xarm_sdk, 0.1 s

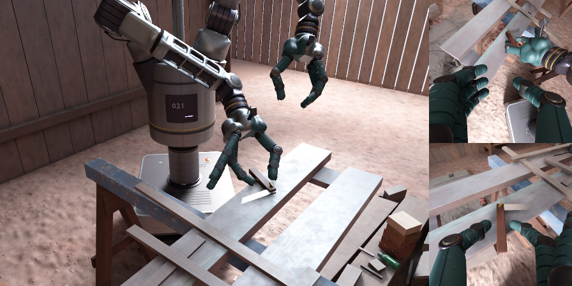R 784 245 784, 77 21 -61, 25 -97 -1, 49, tips 0 -40 231, 37 164 207, 0 38 235, -37 160 211. L 538 414 958, 55 -26 -79, -20 -96 18, 66, tips 0 49 232, 37 -46 235, 0 -46 234, -37 -46 234. Camera 1734 4 1393, -89 9 -45, 10 100 0
right.set_servo_cartesian([784.4, 245.5, 783.7, -179.0, -52.7, 14.0])
right.set_gripper_position(207)
right.move_thumb(0.0, -39.6, 231.1)
right.move_index(36.8, 164.4, 206.6)
right.move_middle(0.0, 37.8, 234.6)
right.move_ring(-36.8, 159.5, 210.8)
left.set_servo_cartesian([537.8, 413.9, 958.3, 167.4, -36.0, -4.5])
left.set_gripper_position(280)
left.move_thumb(0.0, 48.6, 231.8)
left.move_index(36.8, -46.3, 234.8)
left.move_middle(0.0, -46.2, 234.4)
left.move_ring(-36.8, -46.0, 234.3)

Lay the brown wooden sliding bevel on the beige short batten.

right.set_servo_cartesian([784.0, 244.4, 777.4, -180.1, -52.0, 14.8])
right.set_gripper_position(212)
right.move_thumb(0.0, -40.9, 231.6)
right.move_index(36.9, 164.4, 206.7)
right.move_middle(0.0, 37.6, 234.4)
right.move_ring(-36.9, 165.2, 205.2)
left.set_servo_cartesian([538.1, 414.1, 958.2, 167.3, -35.9, -4.5])
left.set_gripper_position(282)
left.move_thumb(0.0, 48.3, 231.7)
left.move_index(36.9, -46.6, 234.5)
left.move_middle(0.0, -47.1, 234.6)
left.move_ring(-36.9, -46.2, 234.1)
